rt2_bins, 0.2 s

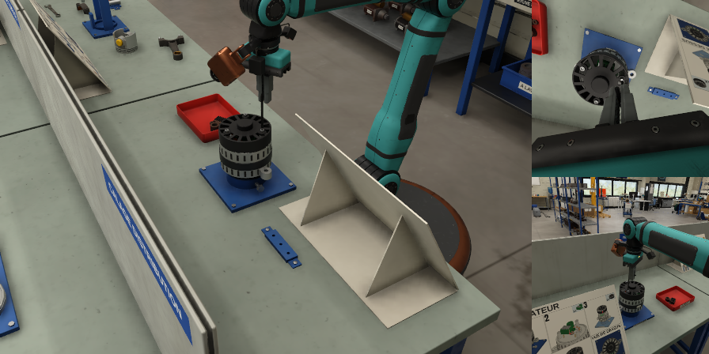R 444 107 263, 0 0 -100, -69 73 0, 4. Base. Camera 765 1186 894, -23 -76 -61, -96 29 -1

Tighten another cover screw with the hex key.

0 128 128 128 128 128 128 255 128 128 128
